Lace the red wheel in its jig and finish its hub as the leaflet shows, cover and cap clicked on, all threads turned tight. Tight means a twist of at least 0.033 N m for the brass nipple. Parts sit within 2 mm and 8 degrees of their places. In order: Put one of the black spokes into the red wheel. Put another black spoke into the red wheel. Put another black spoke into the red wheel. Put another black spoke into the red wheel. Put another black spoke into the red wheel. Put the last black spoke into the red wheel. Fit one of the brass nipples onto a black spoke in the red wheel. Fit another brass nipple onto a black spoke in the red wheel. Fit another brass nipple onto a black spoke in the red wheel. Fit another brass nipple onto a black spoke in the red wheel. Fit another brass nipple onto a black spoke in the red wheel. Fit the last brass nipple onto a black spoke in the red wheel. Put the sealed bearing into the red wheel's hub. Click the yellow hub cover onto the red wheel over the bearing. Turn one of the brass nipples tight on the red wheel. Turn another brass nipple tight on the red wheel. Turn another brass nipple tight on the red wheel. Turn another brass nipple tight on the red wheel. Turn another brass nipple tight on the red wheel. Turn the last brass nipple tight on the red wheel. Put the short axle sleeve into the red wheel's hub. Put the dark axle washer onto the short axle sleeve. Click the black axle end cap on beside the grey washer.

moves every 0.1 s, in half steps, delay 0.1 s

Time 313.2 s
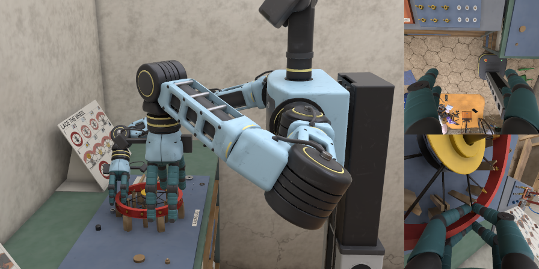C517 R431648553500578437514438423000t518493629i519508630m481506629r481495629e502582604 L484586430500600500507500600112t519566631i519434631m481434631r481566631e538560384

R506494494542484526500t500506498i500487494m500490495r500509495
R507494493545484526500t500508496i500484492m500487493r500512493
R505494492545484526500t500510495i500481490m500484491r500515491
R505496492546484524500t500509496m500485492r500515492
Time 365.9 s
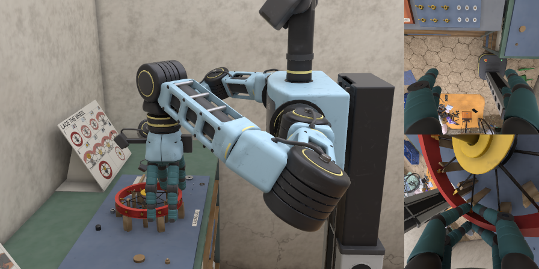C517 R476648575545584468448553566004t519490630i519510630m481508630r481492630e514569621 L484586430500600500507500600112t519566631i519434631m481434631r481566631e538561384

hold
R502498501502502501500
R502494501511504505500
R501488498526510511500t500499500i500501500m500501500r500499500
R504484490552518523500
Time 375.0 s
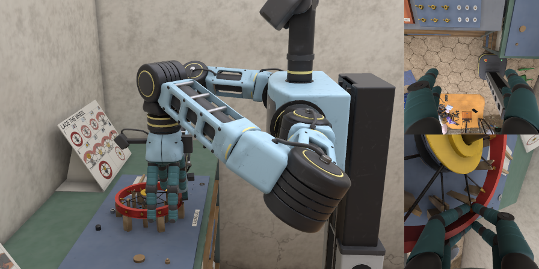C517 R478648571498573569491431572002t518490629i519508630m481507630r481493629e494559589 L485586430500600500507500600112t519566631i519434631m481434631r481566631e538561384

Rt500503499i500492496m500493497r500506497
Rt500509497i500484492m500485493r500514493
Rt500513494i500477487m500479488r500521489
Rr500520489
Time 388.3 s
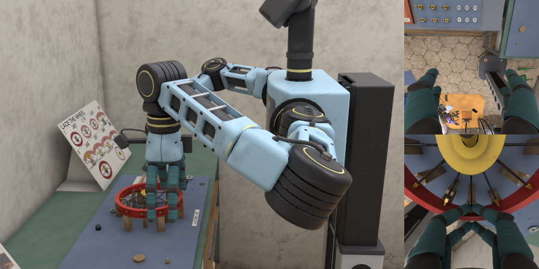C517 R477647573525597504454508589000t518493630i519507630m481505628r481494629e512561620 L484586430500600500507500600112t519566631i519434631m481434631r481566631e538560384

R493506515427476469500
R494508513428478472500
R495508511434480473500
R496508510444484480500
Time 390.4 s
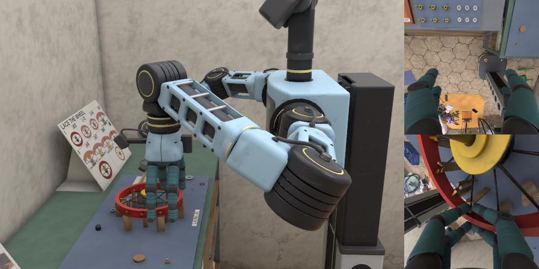C517 R476648575545584468448553567003t519490630i519509630m481507629r481493629e514568621 L484586430500600500507500600112t519566631i519434631m481434631r481566631e538561384

R503484492552516523500t500499500i500502500m500501500r500498500
R507484485576526533500t500499500e485442486
R512488477595532545500
R512494472604536553500i500501500m500502501r500499501
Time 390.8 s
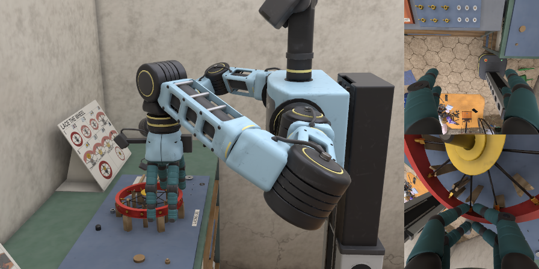C517 R476646574534593489450528582005t519489630i519510630m481508629r481491629e514563621 L484586430500600500507500600112t519566631i519434631m481434631r481566631e538560384

R512502472604538555500t500500501i500502501m500503502r500498502
R509510477599536557500t500499501m500503502r500497502e411504374
R508514484583528549500m500503502e427526382
R508514491563520539500m500502501
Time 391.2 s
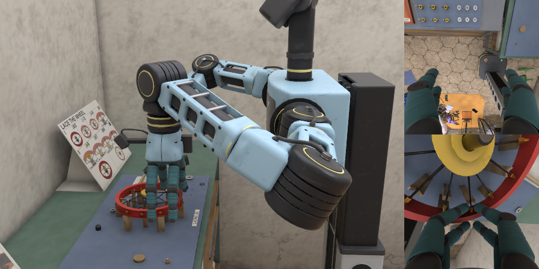C517 R477647571509590542471462588008t519488631i519512631m481510630r481489631e502556606 L484586430500600500507500600112t519566631i519434631m481434631r481566631e538560384

R507512497542514526500
R506508501525508516500t500501500i500499500m500499500r500501500
Rt500503499i500495498m500495498r500505498
Ri500494498
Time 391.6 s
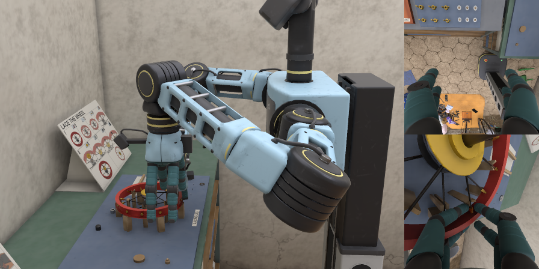C517 R478648571499574567490433574008t519488631i519512631m481512631r481488631e494561593 L484586430500600500507500600112t519566631i519434631m481434631r481566631e538561384

Rt500502499m500495498r500505498
hold
hold
hold
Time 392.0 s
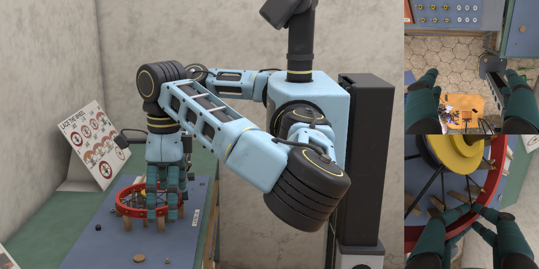C517 R478648571498573569490432572003t519491630i519509630m481507629r481493629e494561592 L484586430500600500507500600112t519566631i519434631m481434631r481566631e538561384

Rt500502500i500494498m500496499r500504499
Rt500508497i500486494m500488495r500512495
Rt500513493i500478488m500481489r500519489
Rt500513493m500480488r500520488
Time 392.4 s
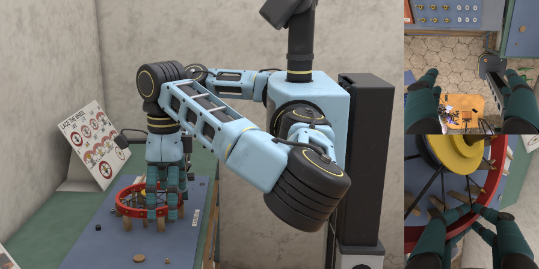C517 R478648571498573569490432572000t519492629i519508630m481506629r481494629e494561592 L484586430500600500507500600112t519566631i519434631m481434631r481566631e538561384

R503500502498500499500t500513493i500477487m500480488r500520488
R502498504488496493500t500507497i500484492m500487494r500513494
R500496507476492485500t500503499i500490496m500493497r500507497
R500494512458486476500
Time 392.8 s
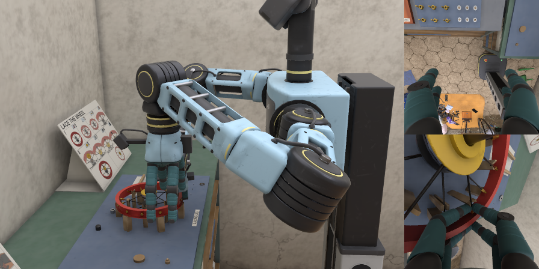C517 R478648571499575566488434574000t519493629i519508630m481506629r481495629e494561593 L484586430500600500507500600112t519566631i519434631m481434631r481566631e538561384

R499494513445482468500t500505498i500489495m500491496r500509496
R498494515435478464500t500507497i500486493m500489494r500511494
R497496517432478462500t500509496i500484492m500486493r500514493
R495496516431476464500t500510496i500482491m500484492r500516492
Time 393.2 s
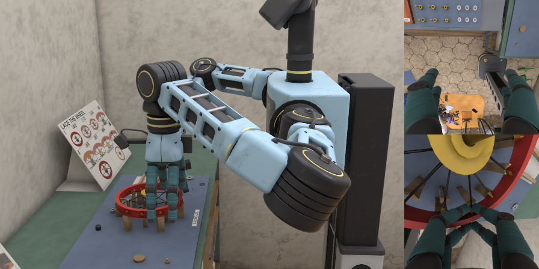C517 R478648572509591539470465589000t519492629i519508630m481506629r481494629e502558607 L484586430500600500507500600112t519566631i519434631m481434631r481566631e538561384

R495498516431476467500t500512495i500480489m500482490r500518490
R495500516430476468500t500513493i500478487m500480488r500520488
R495502516430476468500
R495504516428476467500
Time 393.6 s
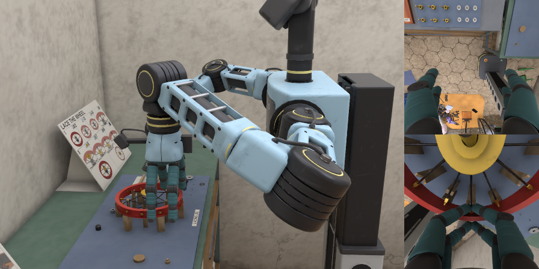C517 R477648574528596498453515587000t519492629i519507630m481505629r481495629e514563621 L484586430500600500507500600112t519566631i519434631m481434631r481566631e538561384

R493506515427476469500t500513494
R493508515427478469500
R494508513430478473500e480548478
R496508510441482477500
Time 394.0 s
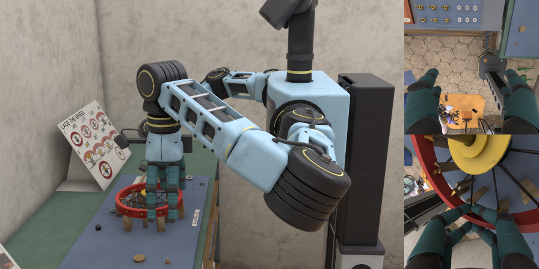C517 R476648575547581465449557564000t519492630i519506629m481505629r481495629e514571621 L484586430500600500507500600112t519566631i519434631m481434631r481566631e538561384

R497506508454488483500
R500504504473494490500
R501502503490498496500
R504500500511504505500
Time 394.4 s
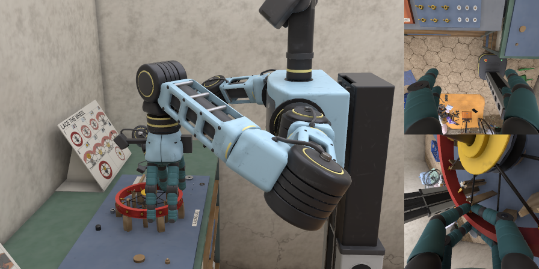C517 R476649576555569453450572548000t519491630i519506629m481505629r481495629e512575618 L484586430500600500507500600112t519566631i519434631m481434631r481566631e538560384

R506498499529508511500
R507494497538512514500
R507494497538512514500t500515493i500480489
R506496499527508510500
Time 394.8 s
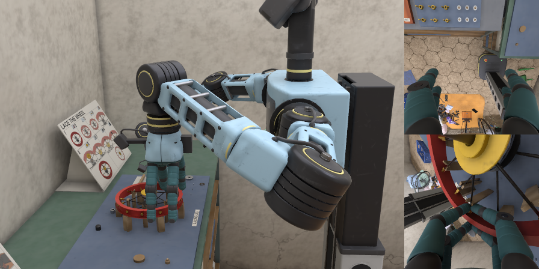C517 R476648575548579462449560561000t519491630i519506629m481505629r481495629e514572620 L484586430500600500507500600112t519566631i519434631m481434631r481566631e538560384

Rt500512494i500483491m500484491r500516491
Rt500510495i500485492m500486492r500514492
R502500501t500512495i500483491m500484491r500517491
Rt500514493i500481489m500481489r500519489
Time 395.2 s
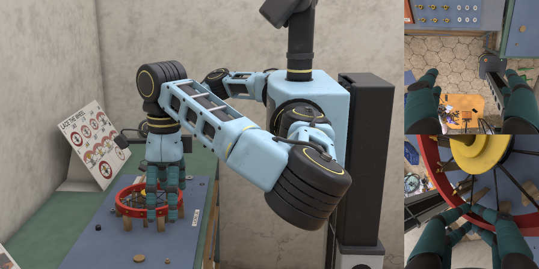C517 R476648575545584468448553567000t519491630i519506630m481505629r481495629e515569622 L484586430500600500507500600112t519566631i519434631m481434631r481566631e538560384

hold
Rt500507497i500490495m500491495r500509495
Rt500499500i500501500m500501500r500499500
Rt500498500i500502500m500502500r500498500
hold
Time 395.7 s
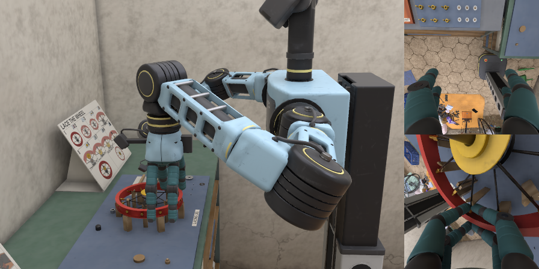C517 R476648575545584468448553567000t519491630i519507630m481506629r481494629e515569622 L484586430500600500507500600112t519566631i519434631m481434631r481566631e538560384

R502496501507502504500
R500490500518506509500t500499500i500501500m500501500r500499500
R501484494541514518500i500502500
R506484487566522527500t500499500m500501500r500499500
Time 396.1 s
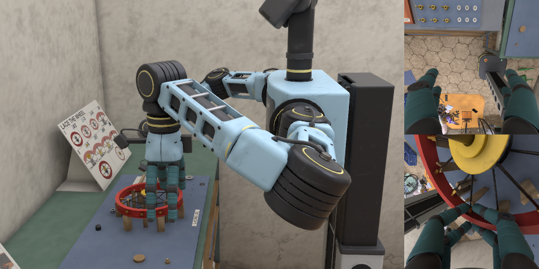C517 R476648575543586471448550570004t519489630i519509630m481508629r481492629e515568622 L484586430500600500507500600112t519566631i519434631m481434631r481566631e538560384

R510486480589530539500i500502500m500502500r500498500e470438472
R511492474601536549500t500499501i500503501m500504502r500496502e443440441
R512498472606538554500
R511508474603536557500
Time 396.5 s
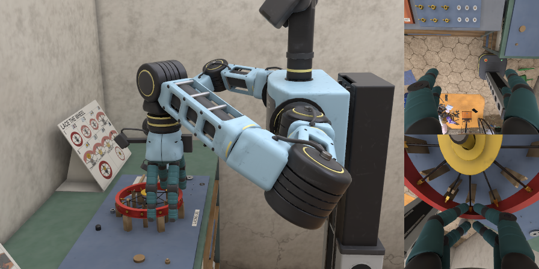C517 R477646573520597516459493591008t519487630i519512630m481510630r481490630e507558614 L484586430500600500507500600112t519566631i519434631m481434631r481566631e538560384

R509512482589530553500
R507514488571524544500m500501500r500499500
R508512495551516532500
R507510500532510520500t500501500m500498500r500502500
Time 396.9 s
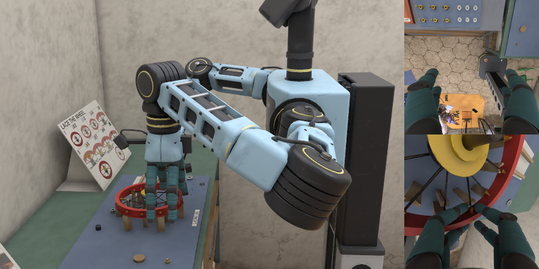C517 R477647571503582557482444581010t519487631i519513631m481512631r481488631e497558598 L484586430500600500507500600112t519566631i519434631m481434631r481566631e538560384

R503506502517504511500t500502499i500497499m500496498r500504498
Rt500502499i500495498m500494498r500506498
Rt500502499m500495498r500505498
Ri500497499
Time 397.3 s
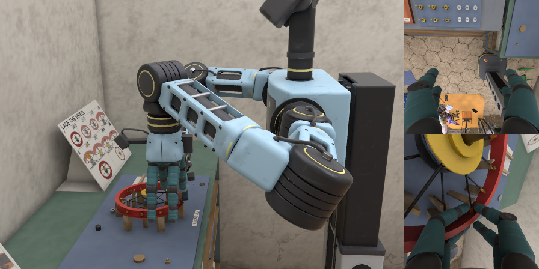C517 R478648571498573569491431572004t519490630i519510630m481509630r481492630e494560591 L485586430500600500507500600112t519566631i519434631m481434631r481566631e538560384

hold
hold
hold
Rt500501500i500495499m500496499r500504499
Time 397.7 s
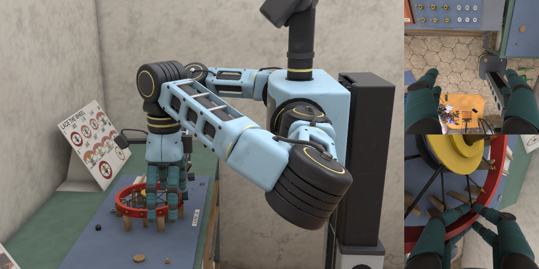C517 R478648571498573569491431572003t519491629i519510630m481507630r481493630e494560591 L484586430500600500507500600112t519566631i519434631m481434631r481566631e538560384

Rt500507497i500487494m500488494r500512494
Rt500512494i500480489m500480489r500520489
Rt500513494i500479489
R503500502497500498500i500480489m500480489r500520489
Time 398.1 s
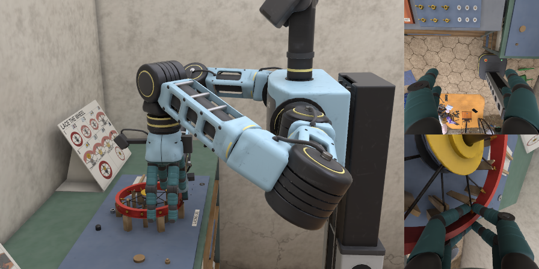C517 R478648571498573569491431572000t519493629i519508629m481505629r481495629e494560591 L484586430500600500507500600112t519566631i519434631m481434631r481566631e538560384

R502498504488498493500
R501496506475492484500
R501494510459486475500t500506497i500486493m500487493r500513493
R499494513445480468500t500505498i500489495m500490495r500511495
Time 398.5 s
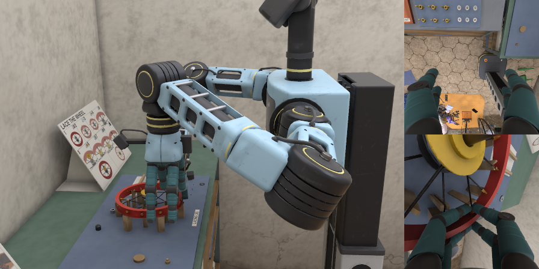C517 R478648571500577564487436576000t519493629i519508629m481505629r481495629e495559594 L484586430500600500507500600112t519566631i519434631m481434631r481566631e538560384

R498494515435478464500t500506497i500486493m500487493r500513493
R498494515433476463500t500509497i500484492m500485492r500515492
R495496516432476465500t500510495i500481490m500482490r500518490
R495498516432476465500t500512494i500479488m500480488r500520488
